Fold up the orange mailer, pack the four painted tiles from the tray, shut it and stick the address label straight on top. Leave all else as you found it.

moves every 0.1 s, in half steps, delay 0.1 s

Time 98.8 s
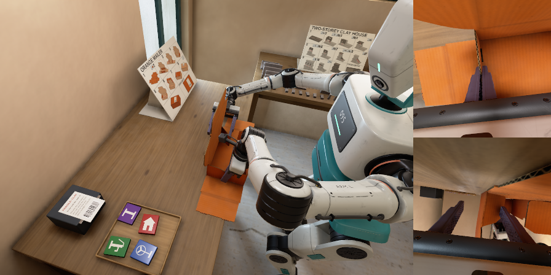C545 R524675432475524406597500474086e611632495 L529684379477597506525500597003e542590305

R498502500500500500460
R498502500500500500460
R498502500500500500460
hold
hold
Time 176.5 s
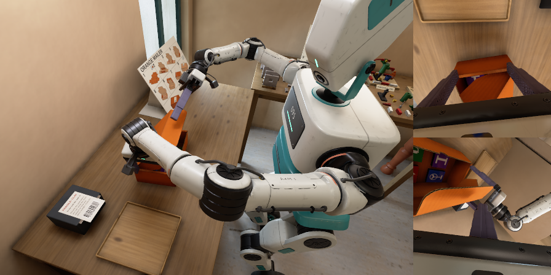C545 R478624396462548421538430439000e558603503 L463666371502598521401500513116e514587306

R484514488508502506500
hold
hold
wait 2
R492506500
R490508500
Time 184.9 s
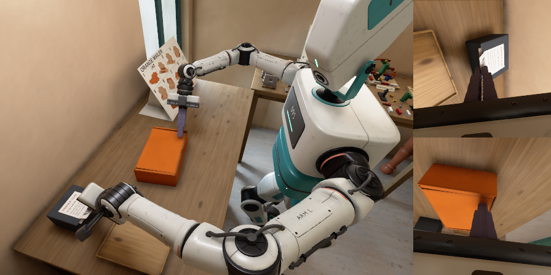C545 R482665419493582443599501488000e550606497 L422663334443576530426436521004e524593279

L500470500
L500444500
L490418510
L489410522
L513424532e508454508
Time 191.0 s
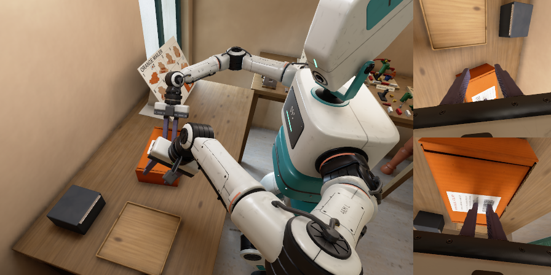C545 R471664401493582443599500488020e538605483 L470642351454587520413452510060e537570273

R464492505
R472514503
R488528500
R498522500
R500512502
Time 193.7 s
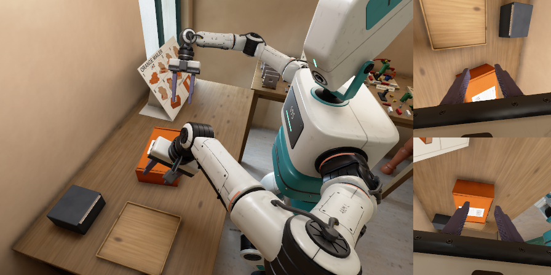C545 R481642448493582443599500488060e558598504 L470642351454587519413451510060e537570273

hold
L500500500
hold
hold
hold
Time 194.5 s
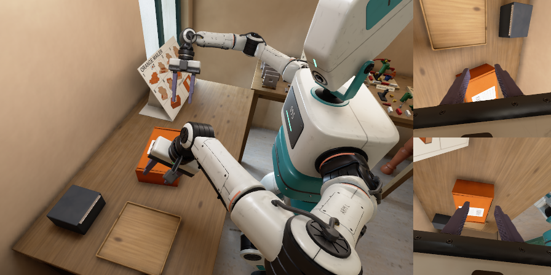C545 R481642448493582443599500488060e558598504 L470642351454587519413451510060e537570273

done
